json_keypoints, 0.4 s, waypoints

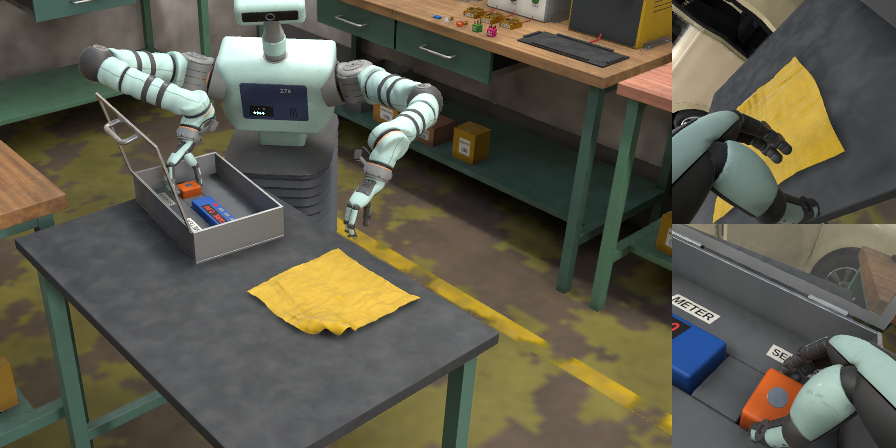R 532 -164 863, 28 35 -89, 63 -77 -11, 46, tips 13 10 105, 18 68 105, 4 68 105. L 734 274 888, 1 0 -100, -88 47 -1, 48, tips 13 -9 105, 18 -69 106, 4 -70 105. Base. Camera 2411 353 1865, -86 -7 -50, -8 100 1
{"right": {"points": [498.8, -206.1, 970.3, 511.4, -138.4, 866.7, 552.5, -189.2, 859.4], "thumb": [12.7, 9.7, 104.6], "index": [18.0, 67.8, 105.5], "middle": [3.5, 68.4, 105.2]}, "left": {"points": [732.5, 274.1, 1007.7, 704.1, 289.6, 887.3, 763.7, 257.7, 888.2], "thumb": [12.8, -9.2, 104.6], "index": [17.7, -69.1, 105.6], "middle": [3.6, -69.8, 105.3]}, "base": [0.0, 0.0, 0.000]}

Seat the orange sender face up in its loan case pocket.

{"right": {"points": [499.0, -206.2, 970.5, 510.0, -136.7, 867.1, 554.0, -191.0, 859.2], "thumb": [12.6, 6.9, 104.5], "index": [18.0, 70.2, 105.2], "middle": [3.7, 71.4, 104.8]}, "left": {"points": [732.6, 274.0, 1007.6, 703.9, 289.6, 887.2, 763.9, 257.6, 888.0], "thumb": [12.8, -8.6, 104.8], "index": [17.7, -69.3, 105.6], "middle": [3.6, -69.9, 105.3]}}
